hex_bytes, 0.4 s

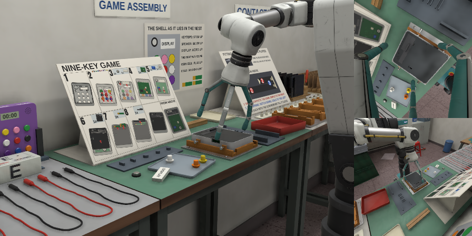R 137 300 1220, -22 96 19, 73 29 -62, 156, tips 0 -85 200, 73 42 199, -73 42 199. Camera 1151, 0 22 98, 100 -1 0

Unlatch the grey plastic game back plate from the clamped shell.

80382287D8008008001B5800800800800800800800800800
